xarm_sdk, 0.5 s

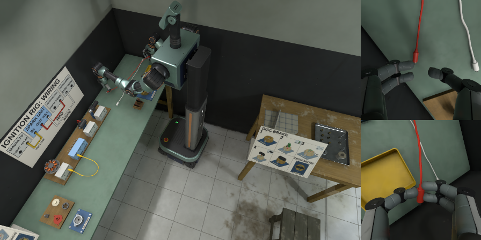R 448 -194 133, 37 11 -92, 91 -26 33, 5, tips 0 -13 129, 12 9 130, -12 10 130. L 605 190 58, 0 0 -100, -93 36 0, 23, tips 0 21 129, 12 -19 131, -12 -19 131. Base. Camera -472 916 1433, 25 -45 -85, -89 -46 -1
right.set_servo_cartesian([448.3, -194.4, 133.0, 160.3, -11.2, 78.2])
right.set_gripper_position(36)
right.move_thumb(0.0, -12.6, 128.8)
right.move_index(11.5, 9.4, 129.7)
right.move_middle(-11.5, 10.3, 130.1)
left.set_servo_cartesian([604.9, 190.0, 58.4, 179.9, 0.0, -111.3])
left.set_gripper_position(155)
left.move_thumb(0.0, 20.8, 129.2)
left.move_index(11.5, -19.3, 130.5)
left.move_middle(-11.5, -19.4, 130.6)
base.move(0.0, 0.0, 0.0)

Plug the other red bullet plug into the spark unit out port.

right.set_servo_cartesian([448.5, -194.3, 132.9, 160.3, -11.3, 78.2])
right.set_gripper_position(0)
right.move_thumb(0.0, -2.4, 122.3)
right.move_index(11.5, 1.4, 125.6)
right.move_middle(-11.5, 1.4, 125.4)
left.set_servo_cartesian([612.3, 175.8, 23.3, 180.0, 0.3, -120.9])
left.move_thumb(0.0, 20.7, 129.3)
left.move_index(11.5, -19.4, 130.5)
left.move_middle(-11.5, -19.5, 130.5)
base.move(-0.1, 0.0, 0.0)
